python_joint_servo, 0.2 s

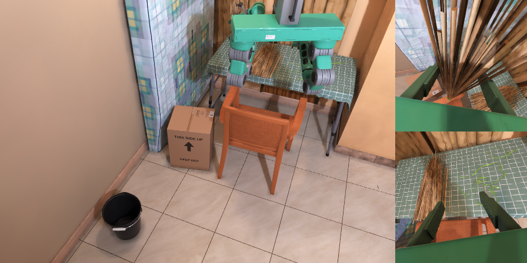R joints -1 -51 73 102 140 95 -15, 468 -276 1042, 68 -18 -71, -26 -97 0, 79. L joints -24 -18 84 85 76 138 -25, 456 227 1268, 64 53 -56, 64 -77 0, 80. Torso joints 296. Base. Camera -1671 514 2217, 73 -1 -69, -2 -100 -1
right.servo_j([-0.016, -0.894, 1.267, 1.772, 2.443, 1.660, -0.266])
right.gripper.move(0.079)
left.servo_j([-0.423, -0.314, 1.465, 1.475, 1.329, 2.401, -0.430])
left.gripper.move(0.080)
torso.move(0.296)
base.move(0.000, 0.000, 0.000)

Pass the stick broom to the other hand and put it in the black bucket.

right.servo_j([-0.020, -0.896, 1.266, 1.774, 2.441, 1.659, -0.262])
left.servo_j([-0.421, -0.316, 1.466, 1.478, 1.331, 2.400, -0.433])
left.gripper.move(0.071)
base.move(-0.005, 0.025, 0.025)
